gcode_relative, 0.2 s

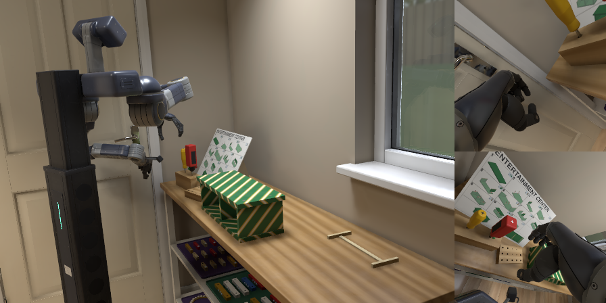R 451 113 1047, -4 -23 -97, 83 -56 10, 68, tips 15 5 124, 21 88 125, 4 88 125, -12 89 122, -28 91 109. L 409 269 842, 19 34 -92, -78 -52 -35, 8, tips 18 -30 107, 18 -64 108, 6 -43 74, -10 -40 66, -22 -39 59. Base. Camera -770 -1332 1330, 73 65 -20, 66 -75 -6

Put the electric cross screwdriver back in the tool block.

M2
